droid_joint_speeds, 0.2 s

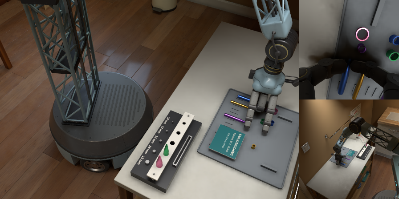R joints 29 71 2 79 -4 30 78, 732 -345 11, 0 0 -100, -22 -98 0, 5, tips 0 -16 158, 30 125 157, 0 12 160, -30 124 157. Torso joints 665. Base. Camera 406 -1126 881, -7 66 -75, 100 10 0

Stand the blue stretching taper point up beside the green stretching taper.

[0.00, -0.06, 0.00, 0.15, 0.00, -0.21, 0.00, 1.00, 0.000, 0.009, 0.000, 0.000, 0.000, 0.000, 0.000, -0.021, 0.001, 0.000, 0.000, 0.000, 0.001, 0.000, 0.000, 0.00]
